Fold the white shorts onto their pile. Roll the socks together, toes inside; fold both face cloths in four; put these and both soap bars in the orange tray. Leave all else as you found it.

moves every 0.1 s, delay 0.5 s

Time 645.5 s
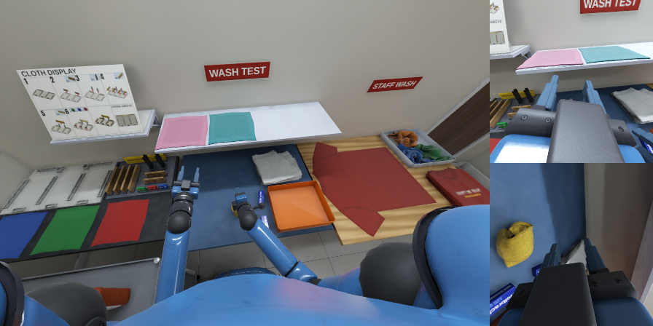C552 R488698354478555581485416553048e552656246 L438645356496504600599515504050e441654218 E494552

R511487508500501500503 L501501502498495487504
R513484509500502500500 L502501504497494485500
R512482509500502500505 L503501506496494484506
R512482509500502500500 L504502508497494484500
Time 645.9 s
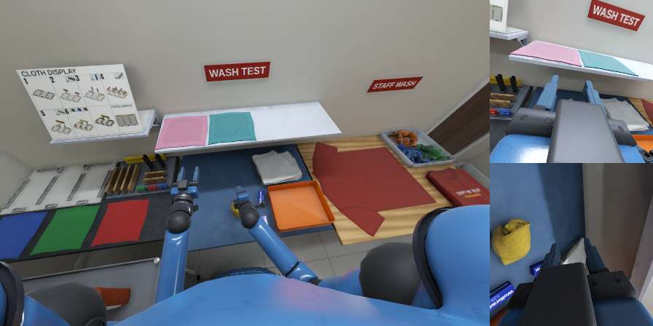C552 R489696355478555581486416553048e552656246 L438645356496505600600498504050e441654218 E494552

R512482510500502500507 L505503510497494484500
R511482510 L506502511496495484500
R510481511500502499500 L507502512496495485503
R510481511 L508503514497495485500
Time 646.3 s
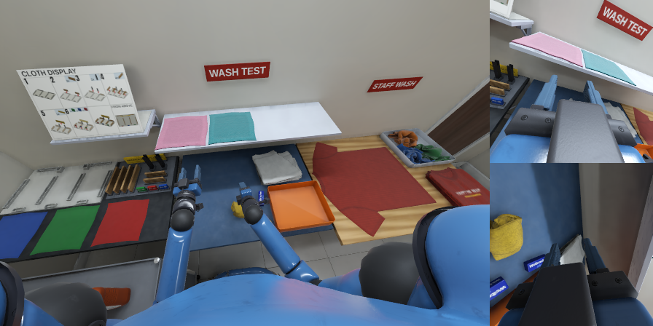C552 R494691358480555581487416553048e552656245 L439645357490510599597480512056e440654220 E494552

R510481511500502500503 L509503515497495484500
R509481511 L509503515496494484500
R508481511499502500500 L510503515496494485503
R507482512 L510503515497495485500
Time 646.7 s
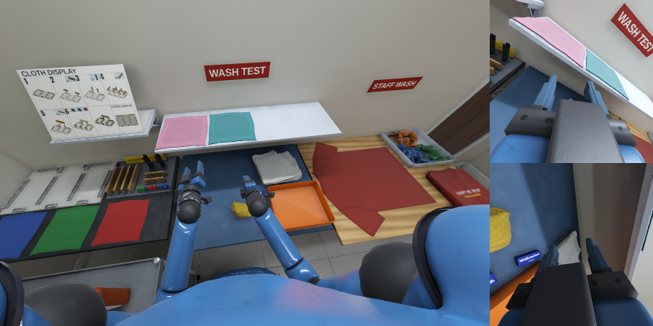C552 R499683363482555582488416554055e551656246 L441646362485518597588458522059e439656227 E494552

R506482512500502500504 L510503516497495484500
R506483512 L510503515496495484500
R505484513500502500500 L510502515496495485503
R504484514500502500500 L510503514496495485500
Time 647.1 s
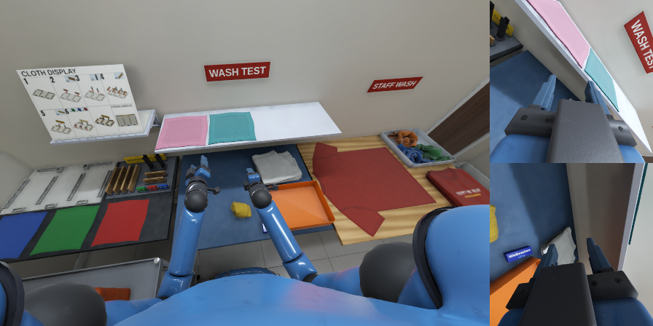C552 R503674367484555582489417554058e549657249 L445648368482528594573439532062e440657237 E494552

R504485514500502500504 L509503513497494484500
R504485515499502500500 L508503512497494484500
R503485516499502500500 L508502511496495485504
R502486517500502500500 L507502510496495485500
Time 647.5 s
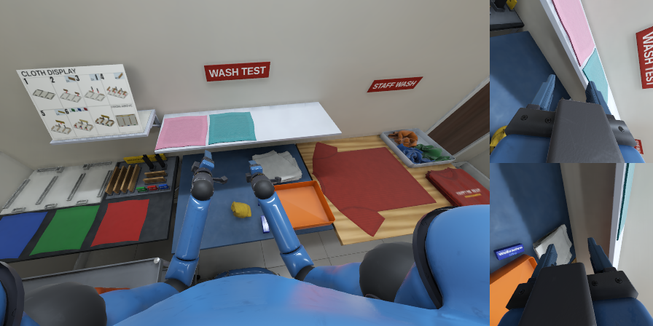C552 R506666373486556582491417555062e546656255 L450649375482537591553426541065e443656248 E494552

R502487518500502499503 L506502508497495484500
R501487518500502499500 L505501506497495484500
R501488516500502500500 L504501504497495485500
R500491512 L502501502497496488500
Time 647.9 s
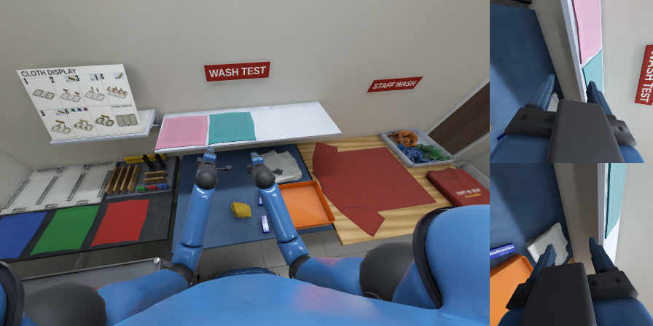C552 R507660380489557582493418556066e543656262 L454650381484546587530418549069e445655257 E494552

R500493508499501500500 L501500501498497492503
R500496504 L501500500499498496500
hold
R500499500
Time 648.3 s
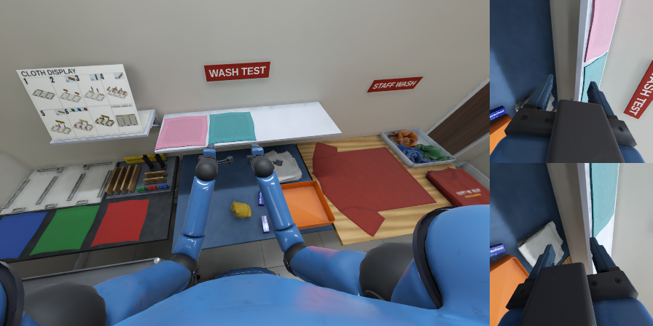C552 R508654388492557582494418556069e540654271 L456651384490554584506416555069e446653264 E494552

L500499499500500500503
hold
hold
hold
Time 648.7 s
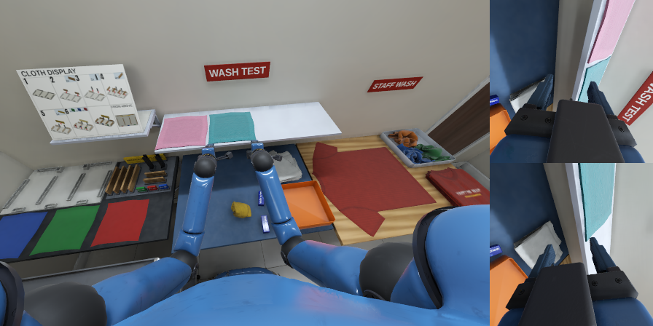C552 R508652391493558581494418557069e538652276 L457652385492557582495418557069e446652266 E494552

R500500502 L500500502
R500501504 L500500505
R500501505 L499500506
R500501506 L499501505
R500501506 L499502505
R500500505 L499501505
